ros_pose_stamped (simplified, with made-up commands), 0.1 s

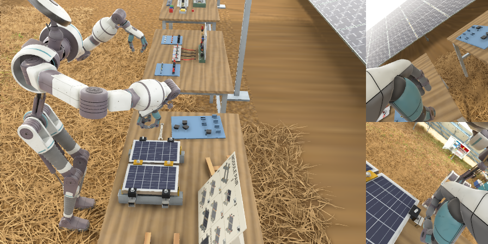R 605 -237 162, 1 2 -100, -100 -9 -1, 1, tips 24 42 133, 27 73 135, 9 55 79. L 444 524 290, 0 1 -100, -100 0 0, 40, tips 21 -28 153, 33 -89 155, 9 -88 155. Base. Camera 807 -1739 1232, -1 83 -56, 100 3 2
right_pose: {position: {x: 0.6052, y: -0.2368, z: 0.1621}, orientation: {x: -0.739, y: 0.673, z: 0.002, w: 0.011}}
right_gripper: {position: 0.0013}
right_thumb: {thumb_x: 0.0243, thumb_y: 0.0424, thumb_z: 0.1330}
right_index: {index_x: 0.0273, index_y: 0.0729, index_z: 0.1350}
right_middle: {middle_x: 0.0087, middle_y: 0.0552, middle_z: 0.0786}
left_pose: {position: {x: 0.4445, y: 0.5242, z: 0.2903}, orientation: {x: -0.706, y: 0.708, z: 0.000, w: 0.003}}
left_gripper: {position: 0.0399}
left_thumb: {thumb_x: 0.0210, thumb_y: -0.0281, thumb_z: 0.1532}
left_index: {index_x: 0.0334, index_y: -0.0888, index_z: 0.1547}
left_middle: {middle_x: 0.0086, middle_y: -0.0881, middle_z: 0.1547}
base: {forward: 0.0000, left: 0.0000, turn_left: 0.000}

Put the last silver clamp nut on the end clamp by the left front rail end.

right_pose: {position: {x: 0.5841, y: -0.2590, z: 0.1551}, orientation: {x: -0.852, y: 0.524, z: -0.003, w: 0.000}}
right_gripper: {position: 0.0000}
right_thumb: {thumb_x: 0.0252, thumb_y: 0.0474, thumb_z: 0.1307}
right_index: {index_x: 0.0272, index_y: 0.0681, index_z: 0.1326}
right_middle: {middle_x: 0.0087, middle_y: 0.0550, middle_z: 0.0789}
left_pose: {position: {x: 0.4446, y: 0.5236, z: 0.2903}, orientation: {x: -0.706, y: 0.708, z: 0.001, w: 0.004}}
left_gripper: {position: 0.0397}
left_thumb: {thumb_x: 0.0211, thumb_y: -0.0282, thumb_z: 0.1532}
left_index: {index_x: 0.0334, index_y: -0.0890, index_z: 0.1548}
base: {forward: 0.0000, left: 0.0001, turn_left: 0.000}
